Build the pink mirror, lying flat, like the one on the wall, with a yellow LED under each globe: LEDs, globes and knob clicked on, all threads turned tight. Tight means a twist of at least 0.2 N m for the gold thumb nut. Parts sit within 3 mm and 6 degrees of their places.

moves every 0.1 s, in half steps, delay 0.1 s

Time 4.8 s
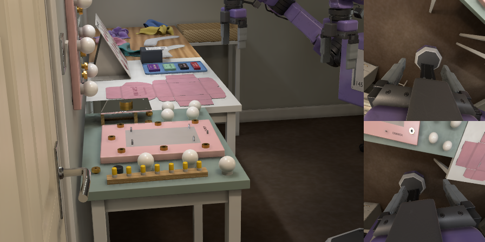C518 R545595760500600500453500588094e596563822 L612592664500600500453500588094e690554637

hold
B501500503
B505500510
B511500522
B517500533
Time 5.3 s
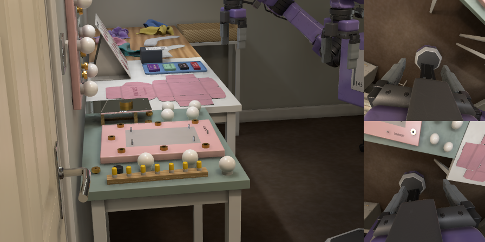C518 R544594756500600500451500587094e593563819 L613592662500600500451500587094e691554636

R498502493 L498502493 B521501544
B526501553
R501500496 L503500497 B530502561
R501498496 B534502567
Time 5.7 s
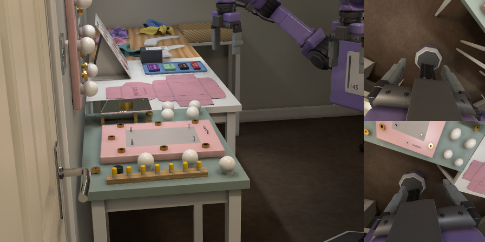C518 R535595728500600500438500579094e574563798 L618592645500600500438500579094e699554632

R499500496 B536503574
B539503578
R501500496 B540503581
L502500499 B541503581
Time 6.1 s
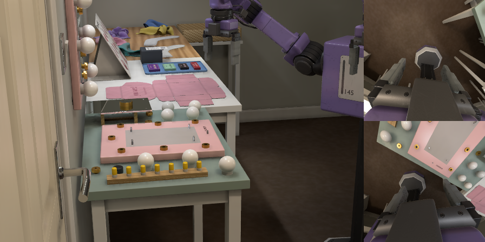C518 R530595690500600500424500565094e558563772 L627592625500600500424500565094e708554629

B541503583
B541503581
B539503579
B537503574
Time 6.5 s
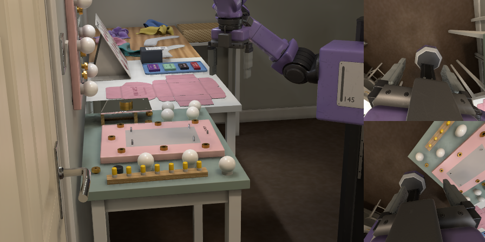C518 R535595638500600500410500543094e539563719 L646592601500600500410500543094e725554626

B534503568
B530502560
B526502551
R499498504 B521502542
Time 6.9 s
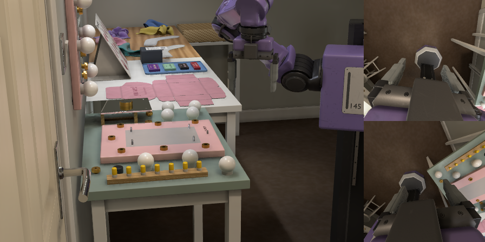C518 R546595608500600500404500527094e536563692 L661592590500600500404500527094e734554627

R498498506 B517501533
B511501522
L497498503 B506501512
R497500505 L495498503 B503501502
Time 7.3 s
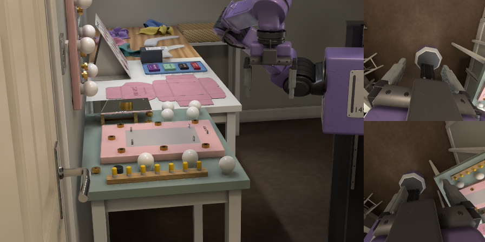C518 R553595593500600500402500519094e536563673 L670592584500600500402500519094e739554628

B504501492
B507501481
B512501471
L497502497 B516500460
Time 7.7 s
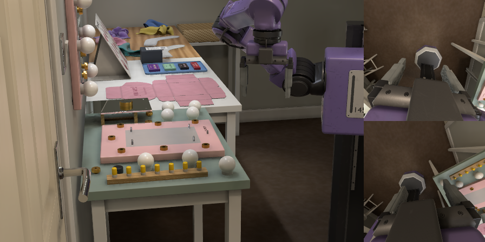C518 R548594595500600500403500523094e535563674 L664592582500600500403500523094e736554622

R498500499 B520500450
R498500501 B523499441
R497500503 B526499433
L498500499 B528498425
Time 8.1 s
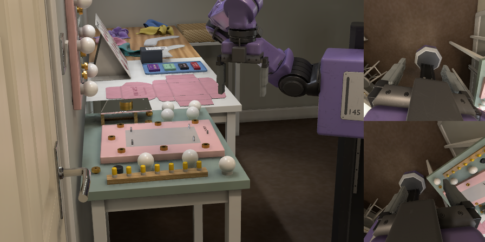C518 R534594601500600500406500535094e531563680 L647592574500600500406500535094e726554608

B531498420
R498500501 B533498415
L498500501 B535497412
R498500501 B535497408
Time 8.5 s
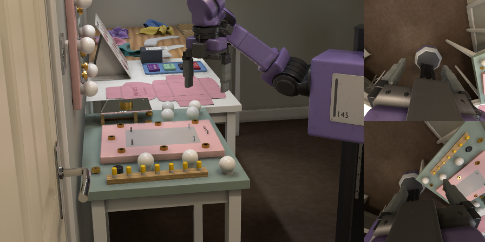C518 R509595620500600500418500557094e526563699 L613592565500600500418500557094e694554576

B536497409
B536496410
B535496411
B534496415
